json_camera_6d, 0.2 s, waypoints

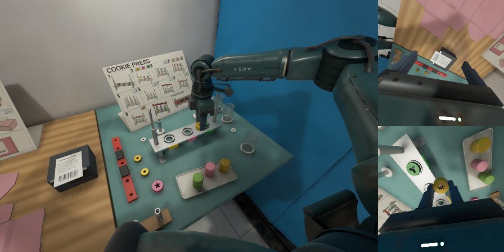R 44 -9 578, 1 75 66, 24 64 -73, 35. L -452 39 281, 0 75 66, -74 -44 50, 110. Base. Head -19 41. Camera 510, 0 -75 -66
{"right": {"position": [0.044, -0.009, 0.578], "rotation": [0.971, -0.162, 0.177, 0.240, 0.636, -0.733], "gripper": 0.035}, "left": {"position": [-0.452, 0.039, 0.281], "rotation": [-0.671, 0.491, -0.556, -0.742, -0.442, 0.505], "gripper": 0.110}, "base": [0.000, 0.000, 0.000], "head": [-0.332, 0.721]}

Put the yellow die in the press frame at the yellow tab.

{"right": {"position": [-0.008, -0.006, 0.579], "rotation": [0.975, -0.151, 0.165, 0.224, 0.637, -0.737], "gripper": 0.030}, "left": {"position": [-0.452, 0.039, 0.281], "rotation": [-0.671, 0.491, -0.556, -0.742, -0.441, 0.505], "gripper": 0.110}, "base": [0.000, 0.000, 0.000], "head": [-0.334, 0.721]}
